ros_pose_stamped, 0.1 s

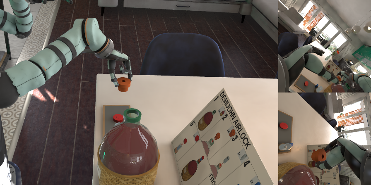R 608 -369 311, 16 -40 -90, 92 39 -1, 27, tips 13 11 104, 12 63 105, 5 37 53. L 457 -13 449, 27 -96 2, -96 -27 5, 81, tips 13 10 103, 18 -89 104, 3 -89 105. Base. Camera 319 -1214 884, 31 76 -57, 94 -32 9
right_pose: {position: {x: 0.6081, y: -0.3692, z: 0.3109}, orientation: {x: 0.540, y: 0.812, z: -0.124, w: 0.181}}
right_gripper: {position: 0.0265}
right_thumb: {thumb_x: 0.0128, thumb_y: 0.0108, thumb_z: 0.1043}
right_index: {index_x: 0.0121, index_y: 0.0625, index_z: 0.1050}
right_middle: {middle_x: 0.0050, middle_y: 0.0372, middle_z: 0.0532}
left_pose: {position: {x: 0.4571, y: -0.0133, z: 0.4491}, orientation: {x: 0.568, y: -0.410, z: 0.557, w: 0.446}}
left_gripper: {position: 0.0806}
left_thumb: {thumb_x: 0.0127, thumb_y: 0.0103, thumb_z: 0.1033}
left_index: {index_x: 0.0178, index_y: -0.0890, index_z: 0.1043}
left_middle: {middle_x: 0.0034, middle_y: -0.0895, middle_z: 0.1053}
base: {forward: 0.0000, left: 0.0000, turn_left: 0.000}

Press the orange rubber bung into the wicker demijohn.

right_pose: {position: {x: 0.6049, y: -0.3984, z: 0.3485}, orientation: {x: 0.569, y: 0.793, z: -0.129, w: 0.176}}
right_gripper: {position: 0.0120}
right_thumb: {thumb_x: 0.0118, thumb_y: 0.0238, thumb_z: 0.1033}
right_index: {index_x: 0.0141, index_y: 0.0495, index_z: 0.1030}
right_middle: {middle_x: 0.0050, middle_y: 0.0382, middle_z: 0.0522}
left_pose: {position: {x: 0.4570, y: -0.0133, z: 0.4492}, orientation: {x: 0.568, y: -0.410, z: 0.557, w: 0.446}}
base: {forward: 0.0000, left: 0.0002, turn_left: 0.000}
